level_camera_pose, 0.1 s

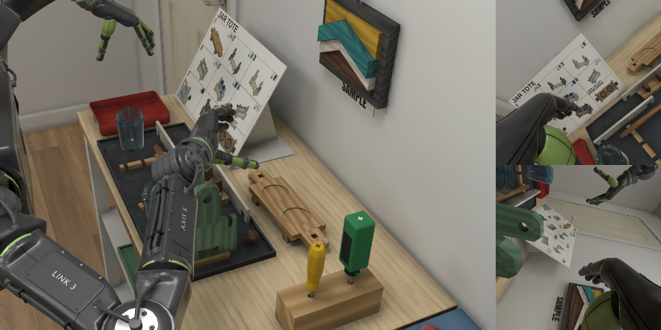R -5 635 976, 76 40 50, -46 -21 86, 96, tips 15 -12 123, 21 106 124, 4 106 125, -12 107 122, -28 103 103. L -278 625 1344, 0 100 0, -94 0 -33, 96, tips 15 12 123, 21 -106 124, 4 -106 125, -13 -107 122, -28 -104 102. Base. Camera 916, 1 57 82, 100 -2 0
R499659494576540550454479586096t500500500i500500500m500500500r500500500l500500500 L431656586500600500406500467096t500500500i500500500m500500500r500500500l500500500 B500500500

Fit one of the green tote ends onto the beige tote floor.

R496662493571550550457475587096t500499500m500501500l500502499
